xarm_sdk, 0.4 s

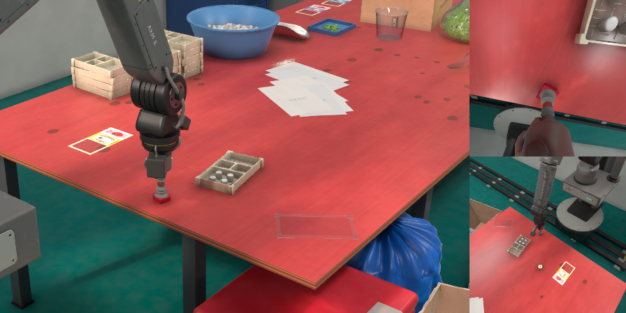R 525 -11 11, 0 0 -100, 50 -87 0, 0. Base. Camera -382 -844 680, 72 54 -43, 60 -80 2
arm.set_servo_cartesian([525.3, -11.4, 11.4, -180.0, 0.1, 29.8])
arm.set_gripper_position(0)
base.move(0.0, 0.0, 0.0)

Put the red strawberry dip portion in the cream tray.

arm.set_servo_cartesian([526.8, -11.5, 25.3, -180.0, 0.1, 30.3])
base.move(0.0, -0.2, 0.0)
